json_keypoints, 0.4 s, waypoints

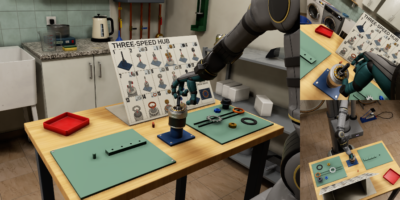R 493 -79 112, 3 22 -98, 100 -1 3, 30, tips 12 10 91, 13 69 92, 5 37 62. Base. Camera -108 461 422, 76 -54 -36, -57 -82 3
{"arm": {"points": [489.7, -104.9, 229.4, 468.1, -78.5, 111.7, 518.3, -79.2, 113.0], "thumb": [12.5, 9.9, 90.9], "index": [12.7, 68.8, 91.9], "middle": [5.4, 36.6, 61.9]}, "base": [0.0, 0.0, 0.000]}

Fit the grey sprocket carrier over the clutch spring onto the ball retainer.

{"arm": {"points": [490.7, -108.5, 231.7, 469.3, -83.1, 113.7, 519.5, -84.0, 115.1], "thumb": [12.3, 9.8, 90.8], "index": [13.1, 69.0, 91.9], "middle": [5.5, 36.6, 62.4]}, "base": [-0.2, 0.2, 0.000]}
